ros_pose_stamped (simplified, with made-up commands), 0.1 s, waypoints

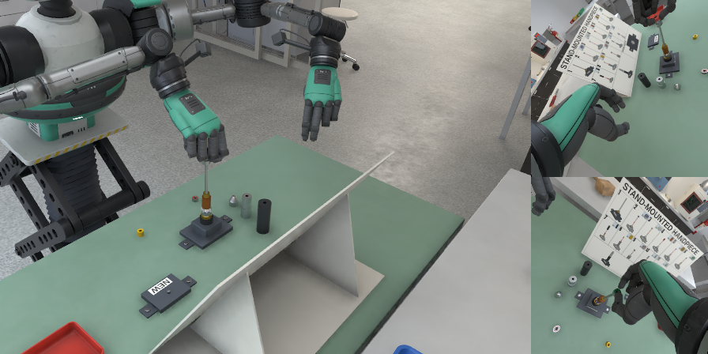R 502 11 180, -2 6 -100, 100 0 -2, 1, tips 18 35 107, 19 59 108, 6 43 74, -10 40 66, -22 39 59. L 564 263 175, 1 -1 -100, -58 82 -1, 28, tips 15 -25 124, 24 -69 126, 7 -68 125, -10 -40 66, -21 -39 59. Base. Camera 1066 -528 656, -51 66 -55, 76 64 6
right_pose: {position: {x: 0.5015, y: 0.0108, z: 0.1799}, orientation: {x: -0.707, y: -0.706, z: -0.014, w: 0.030}}
right_gripper: {position: 0.0008}
right_thumb: {thumb_x: 0.0176, thumb_y: 0.0352, thumb_z: 0.1068}
right_index: {index_x: 0.0185, index_y: 0.0588, index_z: 0.1080}
right_middle: {middle_x: 0.0058, middle_y: 0.0433, middle_z: 0.0740}
right_ring: {ring_x: -0.0097, ring_y: 0.0401, ring_z: 0.0660}
right_little: {little_x: -0.0217, little_y: 0.0391, little_z: 0.0595}
left_pose: {position: {x: 0.5644, y: 0.2631, z: 0.1745}, orientation: {x: -0.304, y: 0.953, z: -0.004, w: 0.002}}
left_gripper: {position: 0.0279}
left_thumb: {thumb_x: 0.0151, thumb_y: -0.0254, thumb_z: 0.1242}
left_index: {index_x: 0.0240, index_y: -0.0687, index_z: 0.1256}
left_middle: {middle_x: 0.0067, middle_y: -0.0680, middle_z: 0.1251}
left_ring: {ring_x: -0.0099, ring_y: -0.0397, ring_z: 0.0657}
left_little: {little_x: -0.0214, little_y: -0.0388, little_z: 0.0594}
base: {forward: 0.0000, left: 0.0000, turn_left: 0.000}

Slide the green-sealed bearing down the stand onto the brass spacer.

right_pose: {position: {x: 0.5019, y: 0.0109, z: 0.1724}, orientation: {x: -0.708, y: -0.706, z: -0.018, w: 0.028}}
right_gripper: {position: 0.0000}
right_thumb: {thumb_x: 0.0177, thumb_y: 0.0353, thumb_z: 0.1068}
right_index: {index_x: 0.0184, index_y: 0.0589, index_z: 0.1080}
right_middle: {middle_x: 0.0057, middle_y: 0.0433, middle_z: 0.0742}
right_little: {little_x: -0.0215, little_y: 0.0392, little_z: 0.0598}
left_pose: {position: {x: 0.5641, y: 0.2631, z: 0.1748}, orientation: {x: -0.310, y: 0.951, z: -0.005, w: 0.000}}
left_gripper: {position: 0.0286}
left_thumb: {thumb_x: 0.0148, thumb_y: -0.0262, thumb_z: 0.1243}
left_index: {index_x: 0.0239, index_y: -0.0688, index_z: 0.1253}
left_middle: {middle_x: 0.0067, middle_y: -0.0679, middle_z: 0.1251}
left_ring: {ring_x: -0.0099, ring_y: -0.0397, ring_z: 0.0653}
left_little: {little_x: -0.0208, little_y: -0.0388, little_z: 0.0578}
base: {forward: 0.0000, left: -0.0001, turn_left: 0.000}
